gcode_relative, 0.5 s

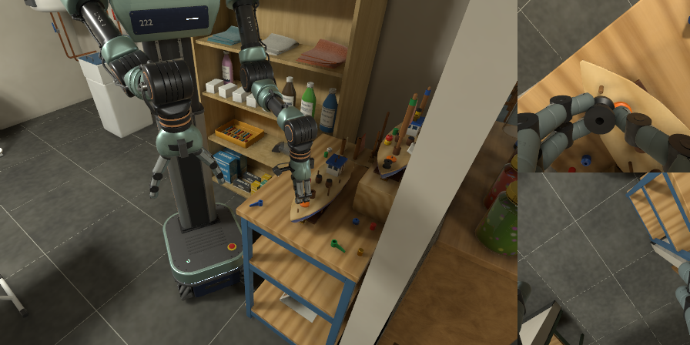R 615 -89 353, 0 0 -100, 0 100 0, 126, tips 0 -75 146, 12 74 147, -12 74 147. L 552 247 144, 4 5 -100, -99 17 -3, 14, tips 0 16 145, 12 -16 146, -12 -15 146. Base. Camera 1148 -138 785, -73 30 -62, 38 92 0

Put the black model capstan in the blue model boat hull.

T1 G91 G1 X-0.4 Y0.4 Z0.2
T2 G91 G1 X2.5 Y-2.5 Z-13.2 A-0.2 B-0.2 C-0.4 S0.0
